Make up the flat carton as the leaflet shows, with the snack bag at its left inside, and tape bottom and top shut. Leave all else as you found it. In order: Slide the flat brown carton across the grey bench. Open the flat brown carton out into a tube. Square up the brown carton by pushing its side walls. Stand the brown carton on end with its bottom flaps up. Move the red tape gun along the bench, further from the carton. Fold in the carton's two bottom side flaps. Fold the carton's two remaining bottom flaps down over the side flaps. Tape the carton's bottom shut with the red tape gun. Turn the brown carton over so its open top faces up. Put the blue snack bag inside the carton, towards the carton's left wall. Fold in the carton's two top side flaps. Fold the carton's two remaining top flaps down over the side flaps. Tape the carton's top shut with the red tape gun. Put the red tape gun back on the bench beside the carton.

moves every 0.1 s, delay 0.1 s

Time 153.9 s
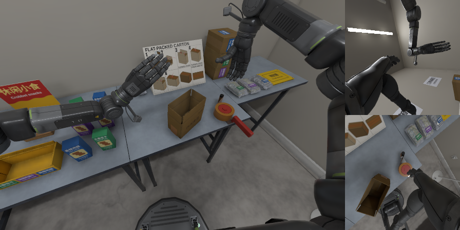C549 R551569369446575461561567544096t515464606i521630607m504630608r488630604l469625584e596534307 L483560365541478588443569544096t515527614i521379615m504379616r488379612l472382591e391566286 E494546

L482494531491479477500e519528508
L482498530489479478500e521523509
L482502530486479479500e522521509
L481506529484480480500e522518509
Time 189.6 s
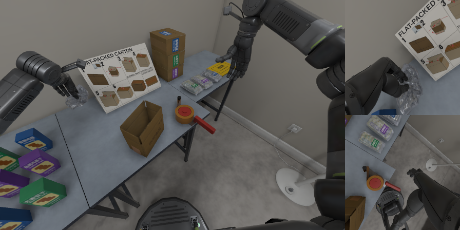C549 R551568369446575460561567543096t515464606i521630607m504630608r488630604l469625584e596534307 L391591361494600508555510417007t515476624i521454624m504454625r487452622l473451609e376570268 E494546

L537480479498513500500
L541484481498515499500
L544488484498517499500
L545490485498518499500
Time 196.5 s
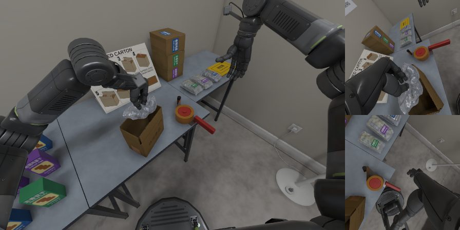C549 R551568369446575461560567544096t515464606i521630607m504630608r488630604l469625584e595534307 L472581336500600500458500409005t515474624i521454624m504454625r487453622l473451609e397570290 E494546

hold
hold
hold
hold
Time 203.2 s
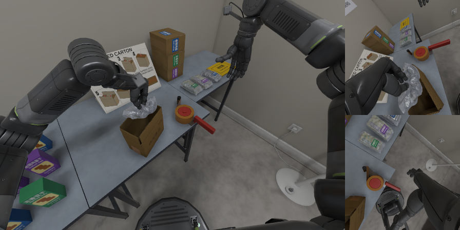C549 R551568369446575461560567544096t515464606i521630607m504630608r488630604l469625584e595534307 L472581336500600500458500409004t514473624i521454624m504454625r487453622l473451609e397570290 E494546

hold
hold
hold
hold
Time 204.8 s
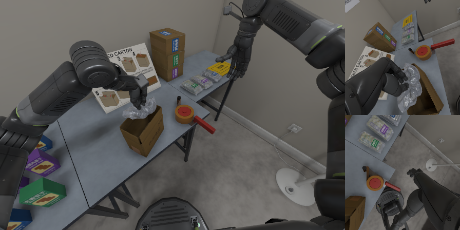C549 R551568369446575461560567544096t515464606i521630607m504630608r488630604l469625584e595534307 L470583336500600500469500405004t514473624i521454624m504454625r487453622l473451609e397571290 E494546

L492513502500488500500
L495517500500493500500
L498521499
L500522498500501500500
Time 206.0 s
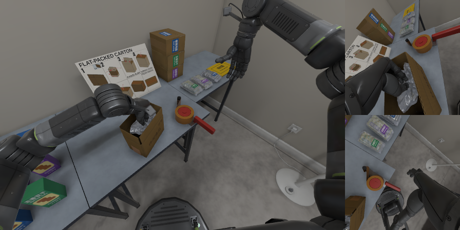C549 R551569369446575461560567544096t515464606i521630607m504630608r488630604l469625584e595534307 L471609337499600500469500405003t515473624i521455624m504454625r487453622l473451609e394585282 E494546

L503530497500506499500t501493498i500503499
L502532498500505500500t501497499i500502499m500499500
L501531498500504500500t501498499i500502499
L500530498500503500500t501497499
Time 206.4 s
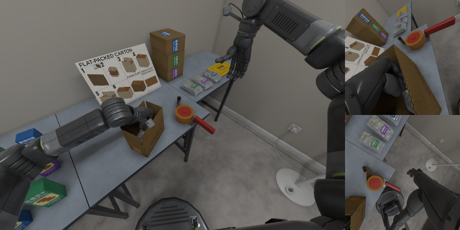C549 R551569369446575461561567544096t515464606i521630607m504630608r488630604l469625584e596534307 L472621336500600500461500408003t515473624i521456623m504456624r487453622l474451609e393590278 E494546

L500525498t501494499
L499519499t501492499m500501500
L499511499i500501500
Lt501491498
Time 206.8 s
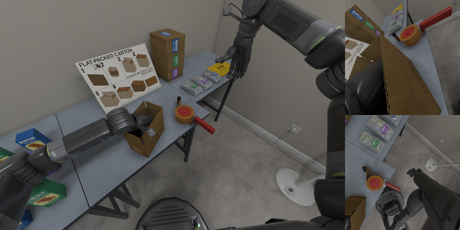C549 R551569369446575461560567544096t515464606i521630607m504630608r488630604l469625584e595534307 L472630336500600500459500409003t515474624i521457623m504455624r487453622l473451609e393594275 E494546

Lt501490498i500502499
Lt501490498m500501500
hold
hold
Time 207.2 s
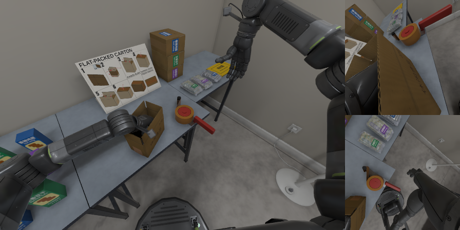C549 R551569369446575461560567544096t515464606i521630607m504630608r488630604l469625584e595534308 L472631336499600500459500409001t515472624i522455624m504456624r487453622l473451609e393594275 E494546

hold
hold
hold
hold
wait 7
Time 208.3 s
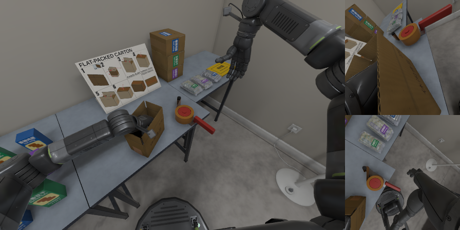C549 R551569369446575461560567544096t515464606i521630607m504630608r488630604l469625584e595534308 L472631336499600500459500409001t516471624i522455624m504456624r487453622l473451609e393594275 E494546

hold
hold
hold
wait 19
L499499499500500500500
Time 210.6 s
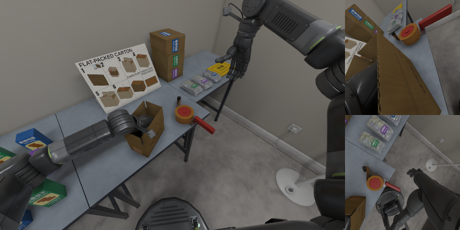C549 R551569369446575461560567544096t515464606i521630607m504630608r488630604l469625584e595534308 L472631336499600500459500409001t516471624i522455624m504456624r487453622l473451609e393594275 E494546

Lt500492498
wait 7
L499499499500500500500t500495499i499501500m500497501r500497501l498497501
Lt499510502i501480505m499477505r499483504l494480503
Lt499525503i501460505m499456504r497457502l496460500
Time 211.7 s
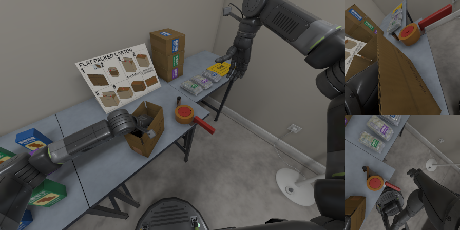C549 R551569369446575461560567544096t515464606i521630607m504630608r488630604l469625584e595534307 L472631336499600500459500409002t515471624i521453624m504454625r487451623l473449610e393593275 E494546

Lt500532501i501452501m501449499r498455499l500455494
L500499499t500529498i498463497r501470497
Lt501525495i497470493r503487498l503489496
Lt500521494i498478493r502492498l501494497
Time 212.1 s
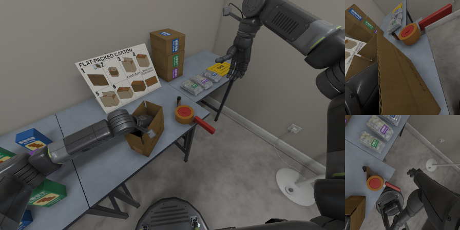C549 R551569369446575460560567544096t515464606i521630607m504630608r488630604l469625584e595534307 L472631336499600501459500409084t515502626i521404627m504401626r486405623l471404606e393593275 E494546

Lt500513496i500492498
Lt500506498r500497499l500498499
Lt500484504i501510503m500504500r500501500l500501500
Lt500494502i501503501m499500500r500499500l500499500
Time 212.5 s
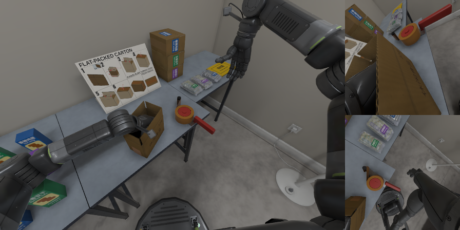C549 R551569369446575461560567544096t515464606i521630607m504630608r488630604l469625584e595534307 L472631336499600500459500409096t515518621i520392623m504399625r487399622l472400604e393593275 E494546

Lt500494502i500503501
Lt500496501i500504501m500501500r501500500
Lt500484503i500511503m500505500r500506500l500504502
Lt500477503i500514503m500507500r500507500l501506503
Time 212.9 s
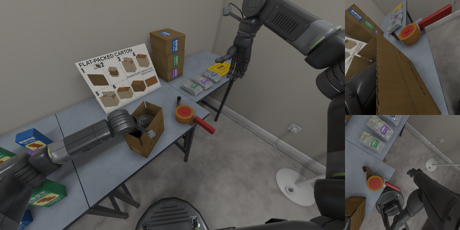C549 R551569369446575461560567544096t515464606i521630607m504630608r488630604l469625584e595534307 L472631336499600500459500409092t515507624i521399625m504401625r488399622l472399604e393593275 E494546

Lt500487501i500507501m500503500
Lt500498500i500501500r500503500l500504502
Lt500507499i500497499r500503500
L500493499500500499500t500507499r500503500l500502501
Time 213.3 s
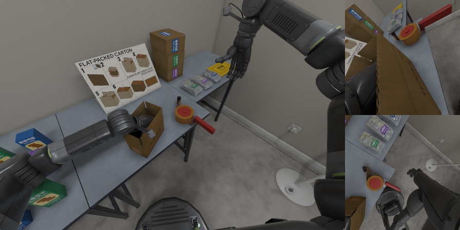C549 R551569369446575461560567544096t515464606i521630607m504630608r488630604l469625584e595534307 L472631336499600500459500409071t515492626i521407627m504405625r487406622l472405607e393593275 E494546

L500487499t500507499
L499482499t500510498i500495499m500496500r500493500l500494497
L499480499t500510499i500493499m500494500r500490500l500492496
L500480499t500508499
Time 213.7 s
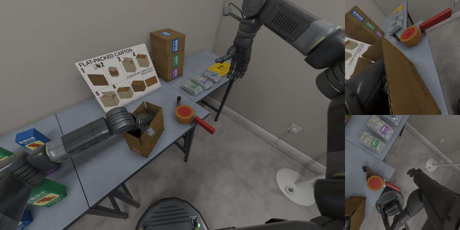C549 R551569369446575461560567544096t515464606i521630607m504630608r488630604l469625584e595534307 L472626336500600500459500409084t515502625i521403626m504403625r487404622l473404607e393591277 E494546

L500488499m500497500
L500495499
hold
L500499499
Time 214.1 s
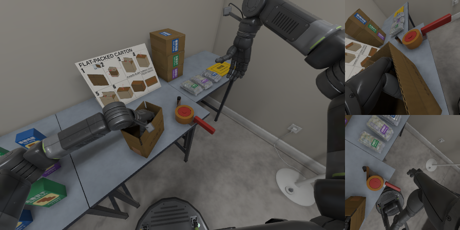C549 R551569369446575461560567544096t515464606i521630607m504630608r488630604l469625584e595534307 L472622336500600500459500409094t515508624i521398625m504399625r487398622l473401605e393590277 E494546

hold
Ll499498499
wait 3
L499499499
hold
L500489499
L501476499500499500500
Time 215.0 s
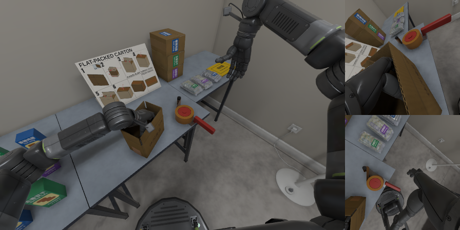C549 R551569369446575461560567544096t515464606i521630607m504630608r488630604l469625584e595534307 L472622336500600500459500409094t515508624i521398625m504399625r487398622l473401605e393590278 E494546

L501466500
L501465500
L501461500500499500500
L502456499
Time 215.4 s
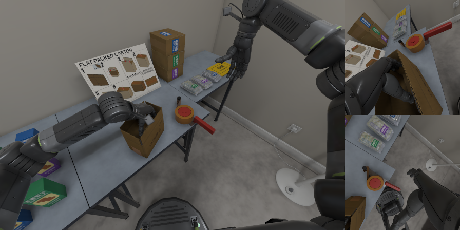C549 R551569369446575461560567544096t515464606i521630607m504630608r488630604l469625584e595534307 L472609336500600500460500408094t515508624i521398625m504399625r487398622l473401605e394584282 E494546

L502452499500499500500
L501453499
L500464499
L500483499
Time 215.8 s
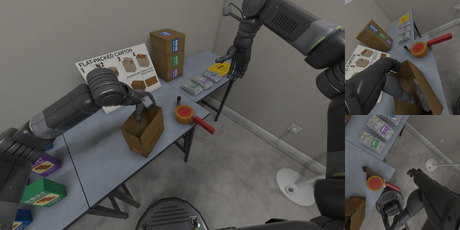C549 R551569369446575460560567544096t515464606i521630607m504630608r488630604l469625584e595534307 L473591336500600500461500408094t515508624i521398625m504399625r487398622l473401605e396576288 E494546

hold
hold
hold
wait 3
B499500502
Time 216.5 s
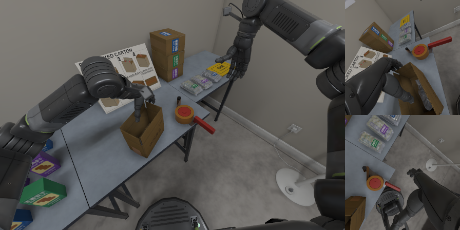C549 R551569369446575461560567544096t515464606i521630607m504630608r488630604l469625584e595534307 L473589336500600500461500408094t515508624i521398625m504399625r487398622l473401605e397575289 E494546

B497498510
B493496524
B488493540
B484491553
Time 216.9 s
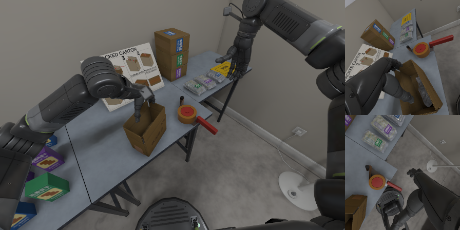C549 R551569368446574460560567543096t515464606i521630607m504630608r488630604l469625584e596534306 L473589336500600500461500408094t515508624i521398625m504399625r487398622l473401605e397575288 E494546

B482489564
B480488571
B479488574
B479488573
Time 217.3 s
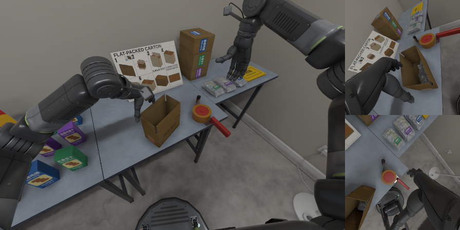C549 R551568369446575461560567544096t515464606i521630607m504630608r488630604l469625584e596534307 L473589336500600500461500408094t515508624i521398625m504399625r487398622l473401605e397575289 E494546

B480488571
B482489562
B485491551
B489494538
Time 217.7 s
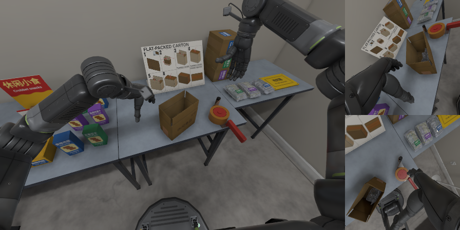C548 R551568369446575461560567544096t515464606i521630607m504630608r488630604l469625584e595534308 L473589336500600500461500408094t515508624i521398625m504399625r487398622l473401605e397575289 E494546

B493496524
hold
hold
hold
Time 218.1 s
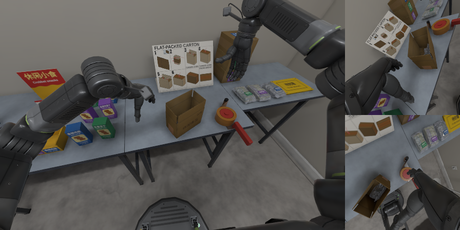C549 R551569369446575460561567543096t515464606i521630607m504630608r488630604l469625584e595534308 L473589336500600500461500408094t515508624i521398625m504399625r487398622l473401605e397575289 E494546

hold
hold
hold
Lt509495502i501496499m500498500
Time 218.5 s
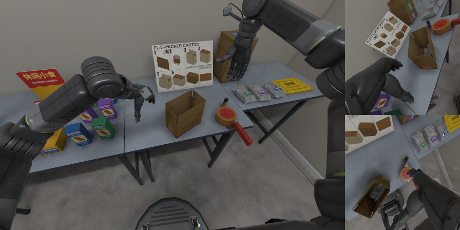C549 R551569369446575461560567544096t515464606i521630607m504630608r488630604l469625584e596534307 L473589336500600500461500408094t515508624i521398625m504399625r487398622l473401605e397575289 E494546

Lt539471499i502484494m500487499r500495499l499497499
Lt557442484i504469482m500470493r499488497l497494497
Lt547420464i505465475m501460484r497470487l493488492
Lt506417453m501468483r496471485l490483486
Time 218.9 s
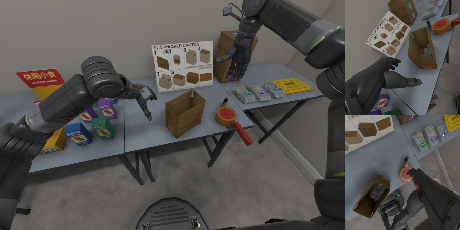C549 R551569369446575461560567544096t515464606i521630607m504630608r488630604l469625584e595534307 L473589336500600500461500408070t575455610i524370611m504369619r486383618l469394602e397575289 E494546

Lt484443465m501482487r496473480l491483484
Li501496495m500489490r498485487l494488488
Lt488491496r499492492l497494494
R499499499 Lt494496498l499497497
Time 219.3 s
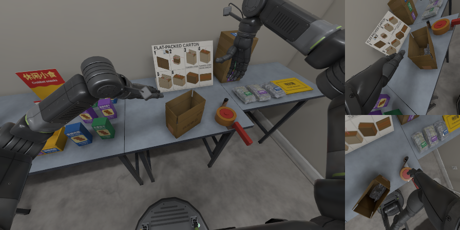C549 R551569369446575461560567544096t515464606i521630607m504630608r488630604l469625584e595534307 L473589336500600500461500408030t559398575i527359600m505347603r482356598l461380589e397575289 E494546

R486503503500499500500 L497497492499507503500t496498499i500499499r500499499l500500499
R468508510500498500500 L494494483497515507500i500499499l500499499
R457514512500497500500 L491492477496521509500l500500499
R457519510501497500500 L490492475496523510500i500498497l499497496
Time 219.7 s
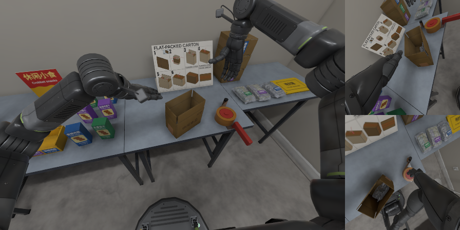C549 R541572372447574459559567545096t515464606i521630607m504630608r488630604l469625584e587535312 L471588331492600497446494416028t555396574i527359600m504347602r482355597l461379588e395573288 E494546

R465527503 L490491474496524510500i500498497l499499498
R475535496 L492491473496524510500l499498498
R486531493e501512502 L495496478496521509500l500499499
R493519494500500501500 L499505484497517508500
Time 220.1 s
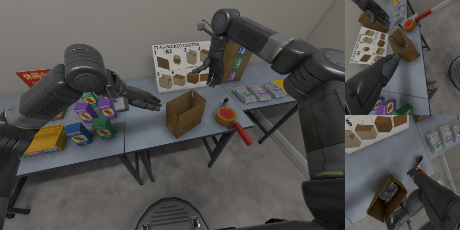C549 R530585372448575459559567546096t515464606i521630607m504630608r488630604l469625584e584541314 L468585321478597497424481438028t555396574i526359601m504347602r482355597l460377585e393569288 E494546

R498506497 L505519495498511506500
L512533504
R500499500 L511530507499501501500
L506514503
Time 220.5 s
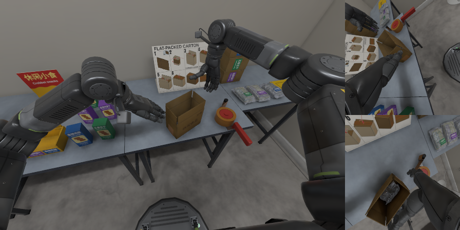C548 R529587372447574458558567546096t515464606i521630607m504630608r488630604l469625584e584542314 L471596321472596498419475446028t555396574i526359601m504347602r482355597l460377585e396574289 E494546

L501502500
hold
hold
R494505494t500504504i500496504m500497504r500496504l501498503 L506505504
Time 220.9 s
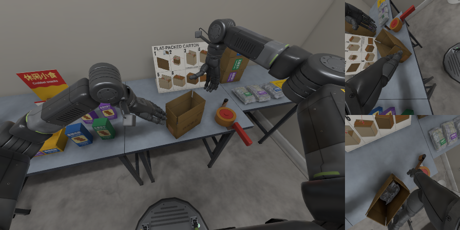C548 R529587372447574459558567546096t515464606i521630607m504630608r488630604l469625584e584542314 L471597322472596498419475446028t555396574i526359601m504347602r482355597l460377585e396574289 E494546

R488512490t500510508i500491508m500491508r500491508l503493508 L512512509
R484515487501500499500t500512510i500488510m500489510r500489510l503491510 L516514512500501500500
R484511487t500509507i500489508m500488508r500489508l502490509 L515510512
R484506486502500497500t500506505i500494504m500495504r500494504l500496504 L515506510
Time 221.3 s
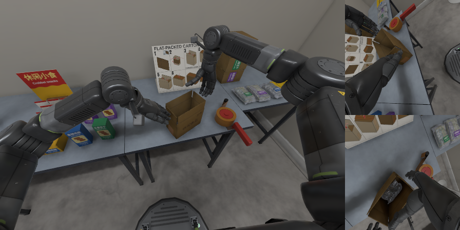C548 R524592368448575459559566547096t515475616i521618617m504619618r488619614l472615594e585544314 L476602326472596497419475447028t555396574i526359601m504347602r482355597l460377585e401576291 E494546

R483504485503500496500t500502502i500498501m500499500r500496502l500497502 L514503510
R483505486503500496500t500497497i500497501m500500499r500496503l500497503 L514504510
R483509486503500496500 L513507510
R485513488503500496500t500500499i499493503m500495502r499500500l500501500 L512510508
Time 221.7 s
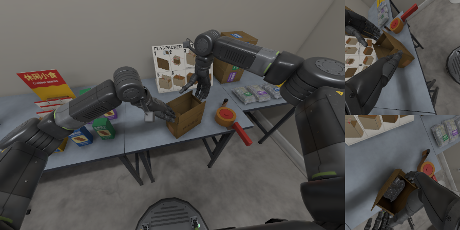C548 R518595363453580463563560550096t515475615i522618617m504619617r488615617l472611597e584544315 L482604331472596498419475447027t555396574i526359601m506349605r482355597l460377585e406577294 E494546

R486516488503500496500t500503502i499493504m500494503r500501499l500501499 L510512507m498497496
R489517490503500496500t500504503i500493504m500493504e494503503 L507514505m498497496
R492518492502500496500t500506502e495502502 L504515503m499497496
R495517496502500497500t500508503i500497501m499495502 L502515501
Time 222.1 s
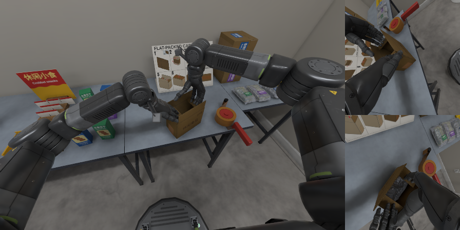C549 R514601360458585467566553553096t515479618i521610621m505614620r488616617l472610598e582544316 L485609333473596498419476447028t555396574i526359601m504346601r482355597l460377585e409579295 E494546

R497514498502500498500t500496499i500505498m499501500l499503498 L500512500
R499509498t500497499 L500509499i500497496
Rm500504499 L499504498i501497496m501501502
R501499499500500500500 L499500498499499501500
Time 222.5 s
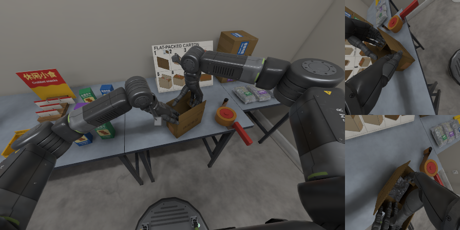C549 R513605359460586469567551554096t515479618i521614620m504614620r488616616l471613596e581545316 L485612333473596499419476447030t555396574i526358599m504345600r482355597l460377585e409581294 E494546

R501494500501500499500 L497494496498498500500i501498496
R501479502504500495500 L493477490496495496500i501498496m500501501
R500466503506500492500 L488460484493492492500i501498496
R499471502508500490500 L483459483492490489500i501498497
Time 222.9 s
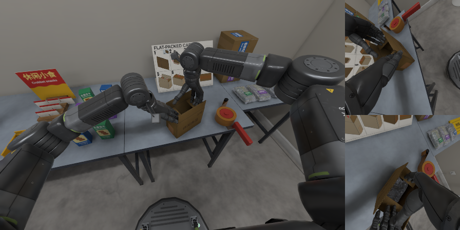C549 R514599360465590473570544556096t515479618i521615619m504616620r488616616l471613596e579541316 L483604329479597492421478443029t555396574i527358599m504346602r482355597l460377585e406579293 E494546

R498485500509500488500 L480470487491490488500i500500499
R498499499510500488500m500499500 L478485492491491487500
R497504499510500488500 L478493495490491485500i500500499
R498508498510500488500e483494504 L477497496490491485500i500500499
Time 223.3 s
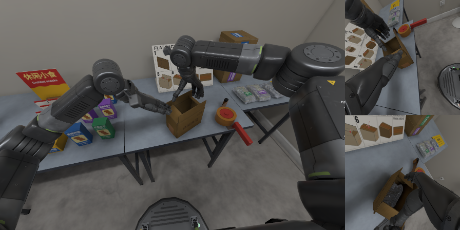C549 R514596361480597485576525560096t515479618i521615619m504616620r488616616l471613596e574537317 L476596325500598479425485435028t555396574i526360601m504347602r482355597l460377585e397581287 E494546

R498507498509500488500e481493503 L477498496491492485500i500496495
R499507498510500488500 L477498496491492485500i500496495
R498507498509500488500 L478498496491492486500
R499505498506500492500 L486499497494494491500
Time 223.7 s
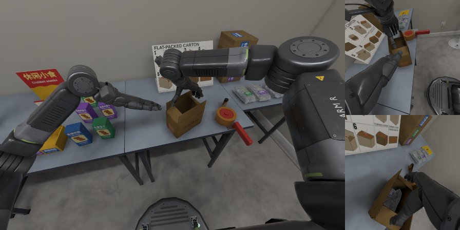C549 R514600361497600498578503562096t515479618i521615619m504615620r488616616l471613596e567535318 L468595324523592468431492428028t555396574i526360601m504347602r482355597l460377585e388585276 E494546

hold
R502499499 Li501497496
hold
hold
